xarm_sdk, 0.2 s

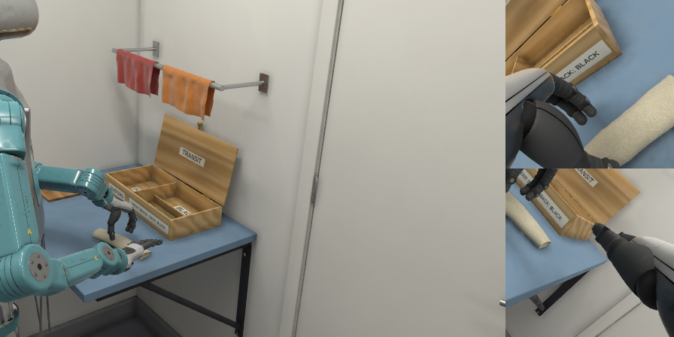R 364 -154 850, 34 23 -91, 75 52 41, 30, tips 56 104 74, 27 144 97, 5 154 102. L 393 94 847, 0 0 -100, -90 -44 0, 56, tips 15 -11 124, 21 -82 126, 4 -82 125. Base. Camera -52 -1382 1675, 49 80 -36, 87 -49 9
right.set_servo_cartesian([364.1, -153.6, 850.1, 155.5, 0.4, 124.8])
right.set_gripper_position(263)
right.move_thumb(55.9, 103.8, 74.4)
right.move_index(26.9, 143.5, 96.8)
right.move_middle(4.6, 153.5, 101.5)
left.set_servo_cartesian([392.9, 93.6, 847.3, 179.9, 0.2, -64.2])
left.set_gripper_position(498)
left.move_thumb(15.3, -11.1, 124.5)
left.move_index(20.9, -82.2, 125.6)
left.move_middle(4.3, -82.4, 125.3)
base.move(0.0, 0.0, 0.0)

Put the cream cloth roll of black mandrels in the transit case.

right.set_gripper_position(262)
right.move_thumb(55.9, 103.8, 73.9)
right.move_index(26.6, 143.6, 96.3)
right.move_middle(4.8, 153.0, 101.4)
left.set_servo_cartesian([392.9, 93.6, 844.3, 179.9, 0.2, -64.1])
left.move_thumb(15.4, -10.9, 124.5)
left.move_index(20.9, -82.3, 124.9)
left.move_middle(4.4, -82.0, 124.9)
